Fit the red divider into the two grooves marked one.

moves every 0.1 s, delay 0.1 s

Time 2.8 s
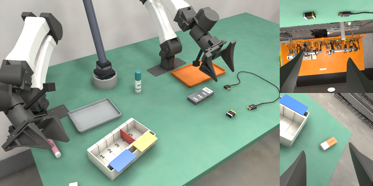C538 R446621351563548439476438425075 L578624430548547426587478543075

hold
R501498498498499502500
R501496495495496506496
R504495494493492509500
R509493493490488513497
R514489494487484516500
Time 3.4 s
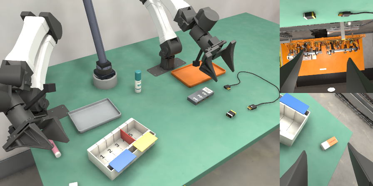C538 R446622351564549441478438425071 L578624430548547426587478543075

R517488495485481517496
R518490498486480518500
R517495502489480518497
R517497505490479518500
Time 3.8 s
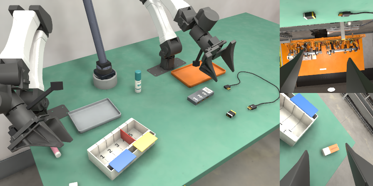C538 R452620351568553449498432427064 L578624430548547426587478543075

R517500507491479518497
R517501508492479519500
R517501508491479519496
R517501508490479519500
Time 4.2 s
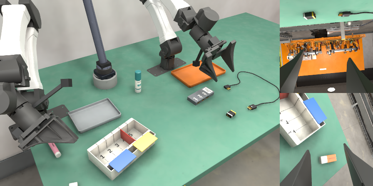C538 R458619353570558458522427436058 L578624430548547426587478543075

R516503508490480518497
R515504509490480519500
R514505509491480519497
R513504509490480519500
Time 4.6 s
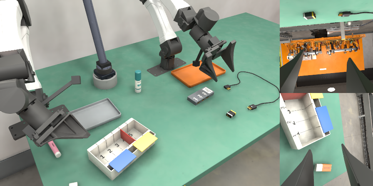C538 R465618355569564467545426450051 L578624430548547426587478543075

R511504509490479519496
R510505510490479519500
R509507510490479519497
R509508510490479519500
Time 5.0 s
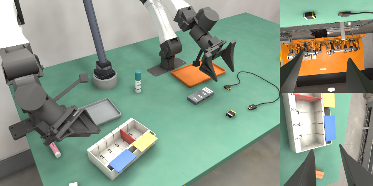C538 R470618358566571475563430467044 L578624430548547426587478543075

R509508511490479519497
R508508511490479519500
R508508511489479518496
R508508510489479518500
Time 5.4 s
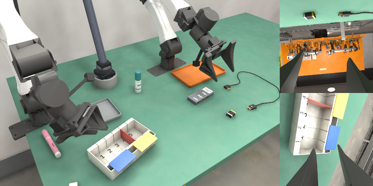C538 R475620362560578481577438488038 L578624430548547426587478543075

R508509510489479519497
R508509510489479519500
R507509510489479519497
R506510510489478519500
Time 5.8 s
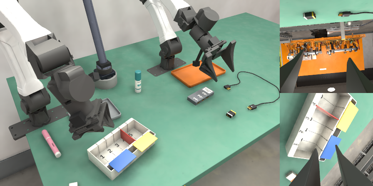C538 R480621366552584486585449510031 L578624430548547426587478543075

R506511510489478519497
R506511509489478519500
R506511509489478519500
R504510508489478518500
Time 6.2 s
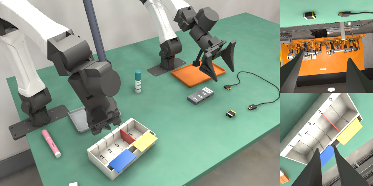C538 R485624370542590488587463532025 L578624430548547426587478543075

R503510507488478518500
R502511504488478518500
R501511501488477518500
R500512498489478518500
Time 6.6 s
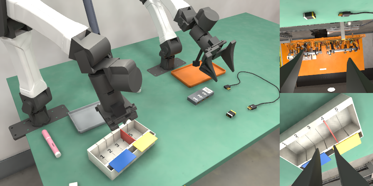C538 R488627374533594487583478552025 L578624430548547426587478543075

R500511497489479517500
R499509498491481515500
R499507499492485513500
hold
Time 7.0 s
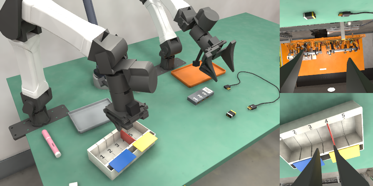C538 R490630374523596484573494568025 L578624430548547426587478543075

R498502497496493507500
R497501497
hold
hold
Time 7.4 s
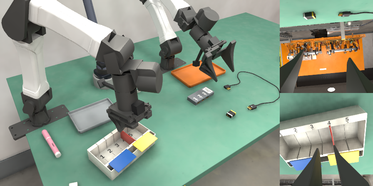C538 R490631374519597483568500573025 L578624430548547426587478543075

R502505498498499502500
R506512499497501499500
R511519500497502497500
R515524502496501495500
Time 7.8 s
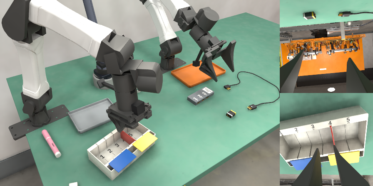C538 R490631374519597482568500574025 L578624430548547426587478543075

R514528503497501495500
R513528502497501496500
R510527500
R507527498
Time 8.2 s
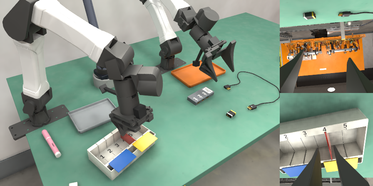C538 R492637376522596481567499574025 L578624430548547426587478543075

R504525498
R502522498498501500500
R502517498
hold
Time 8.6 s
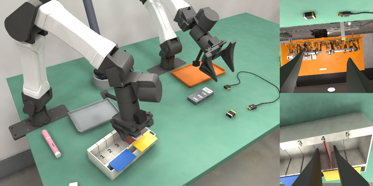C538 R492642376523595481568498574025 L578624430548547426587478543075

hold
hold
R500509499499501501496
R503505498499502500500
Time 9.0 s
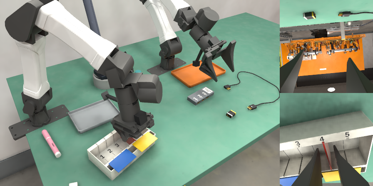C538 R493642375524595480568498574024 L578624430548547426587478543075

R506501498499502498496
R507500498
R507500498499503497497
hold
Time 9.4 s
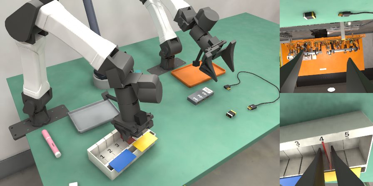C538 R493642375525595480568498573014 L578624430548547426587478543075

hold
R507500498
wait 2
R506501498499502498495
hold
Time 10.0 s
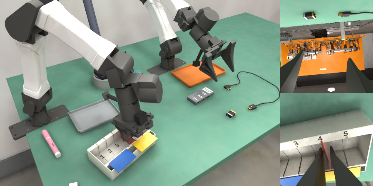C538 R494642375525595480569497573014 L578624430548547426587478543075

hold
hold
R506500498499501498492
hold
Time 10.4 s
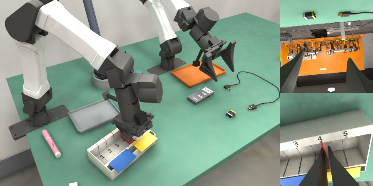C538 R494642375525595480569497572001 L578624430548547426587478543075

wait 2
R505496498
R502487498500499498500
R500480499501498498500
R498475500
R498471501
R497468501501498497500
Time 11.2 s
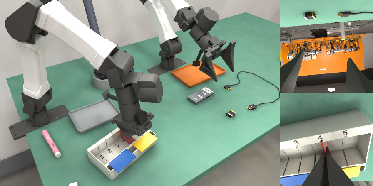C538 R494641375525595480569497573001 L578624430548547426587478543075

R497468501
R496468501
R496469501501499498500
R496468501
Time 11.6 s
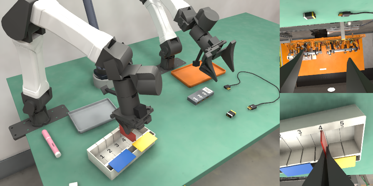C538 R493635375526594480568496573001 L578624430548547426587478543075

R494468499501498498500
R491468494500497498500
R485474486
R478483476499497498500
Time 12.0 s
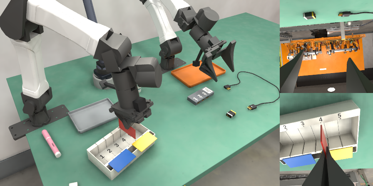C538 R493629375527594480568496573001 L578624430548547426587478543075

R473490469499497498500
R469495465498497498500
R468501469
R475504476499496499500
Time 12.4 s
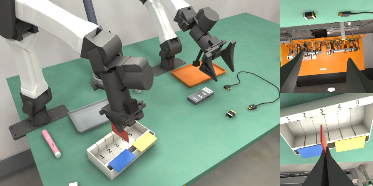C538 R486626366527594478569497572001 L578624430548547426587478543075

R486504484
R495503492499496497500
R500502497
hold
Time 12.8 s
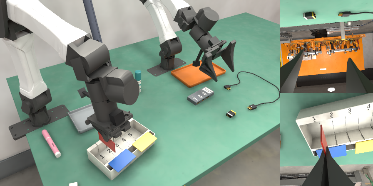C538 R479628359525595478569499573001 L578624430548547426587478543075

R503498499
hold
hold
hold
hold
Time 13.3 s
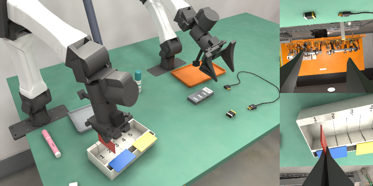C538 R479629359525594478568499573001 L578624430548547426587478543075

hold
R502499498
R501501496499499497500
R500503495499499498500
R498504494
R497504494
R497505494499499498500
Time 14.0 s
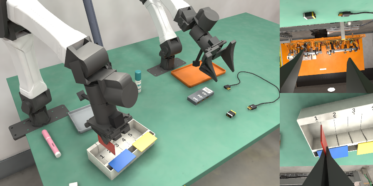C538 R479630358525594478568499573001 L578624430548547426587478543075

R498504495
R499503497499499498500
hold
hold
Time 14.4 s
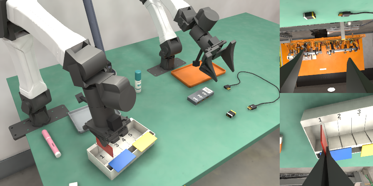C538 R477631357524594478568500573001 L578624430548547426587478543075

R501500498
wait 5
R498504501501499501500
R496508503502500503500
R496510504503500504500
R495511504
R495512504504500505500
R494513504
R495514504504500506500
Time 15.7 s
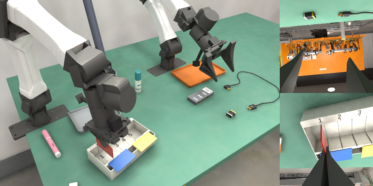C538 R477632358524595478568500573001 L578624430548547426587478543075

R495514504
R495513504
R495511503503500505500
hold
